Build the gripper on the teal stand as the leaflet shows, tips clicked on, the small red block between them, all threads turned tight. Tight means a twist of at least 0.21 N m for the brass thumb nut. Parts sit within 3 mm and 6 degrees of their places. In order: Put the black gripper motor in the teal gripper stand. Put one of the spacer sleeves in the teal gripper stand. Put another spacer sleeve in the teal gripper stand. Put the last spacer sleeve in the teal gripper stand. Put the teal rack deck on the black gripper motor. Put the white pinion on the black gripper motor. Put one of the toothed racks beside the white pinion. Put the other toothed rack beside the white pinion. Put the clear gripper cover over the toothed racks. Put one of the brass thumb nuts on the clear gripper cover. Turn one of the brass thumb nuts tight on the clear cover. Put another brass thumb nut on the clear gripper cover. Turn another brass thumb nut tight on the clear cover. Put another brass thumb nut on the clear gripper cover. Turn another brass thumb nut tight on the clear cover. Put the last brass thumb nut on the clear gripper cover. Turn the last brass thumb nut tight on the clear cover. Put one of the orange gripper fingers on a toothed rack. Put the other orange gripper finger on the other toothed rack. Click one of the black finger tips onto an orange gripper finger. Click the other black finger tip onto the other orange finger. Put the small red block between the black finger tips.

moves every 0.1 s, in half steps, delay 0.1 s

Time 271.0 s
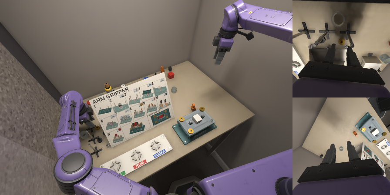C550 R583609399500600500478500402037e623556325 L409670346506600502471500596037e443601271

L505530503
L503514499
hold
hold
hold
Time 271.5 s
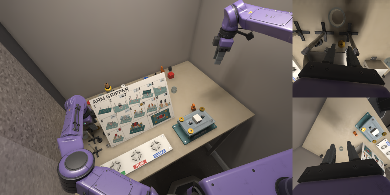C550 R583609399500600500478500402037e623556325 L410676346506600502471500596037e443603272

hold
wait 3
L501520503
L501540503
L501548503
L499542502
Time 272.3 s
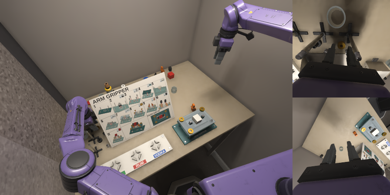C550 R583609399500600500478500402037e623556325 L410680347506600502471500596037e443604273

L502526501
hold
hold
L500500500500500500463
hold
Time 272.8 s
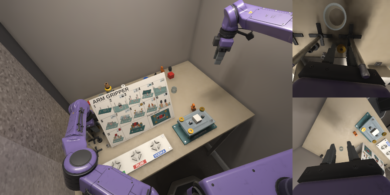C550 R583609399500600500478500402037e623556325 L410685347506600502471500596034e443606274

hold
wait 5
L500476500
L500450500
L498426499
L497416496e496476485
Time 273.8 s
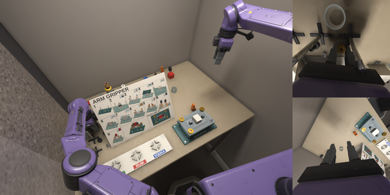C550 R583609399500600500478500402037e623556325 L410681347506600502471500596027e443605273

L492406494
L488396492
L489384495
L495374497
L504366497500498500500
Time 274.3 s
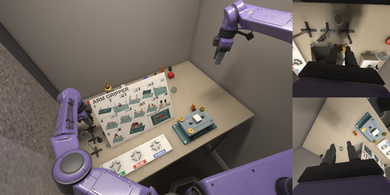C550 R583609399500600500478500402037e623557325 L408661346506600502471500596027e443599270

L513364500499494502500
L525364499499490502500e513454502
L534364499497488501500
L543366499497486501500
L550372498497482501500
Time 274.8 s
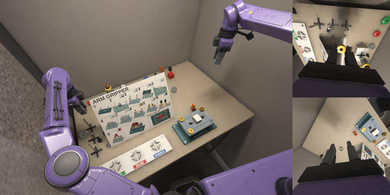C550 R583609399500600500478500402037e623557325 L411633346505600503466499594027e445589270

L578406501499472502500
L606444500498460504500
L626486499496452503500e498474459
L634512496496448503500
L638528498497448501500
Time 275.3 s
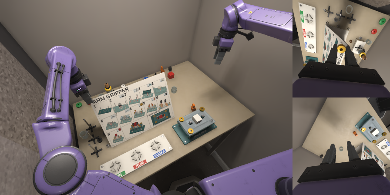C550 R583609399500600500478500402037e623557325 L428615346502600502446499584027e448579265

L638534498497448501500
L638538498496448500500
L638538498496448500500e518474505
L638538498498448499500e521472513
L640540499498448499500e527470518
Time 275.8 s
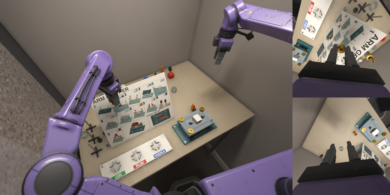C550 R583609399500600500478500402037e623557325 L457621346499600501419499558027e450574262

L640540499499448497500e533464523
L631538497501450498500e537464528
L593526498501464498500e528474521
L551516497
hold
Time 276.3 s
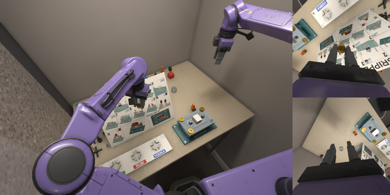C550 R583609399500600500478500402037e623557325 L484629345499600500404499526027e456567266

hold
hold
L502500501
Le494510504
Le482528509
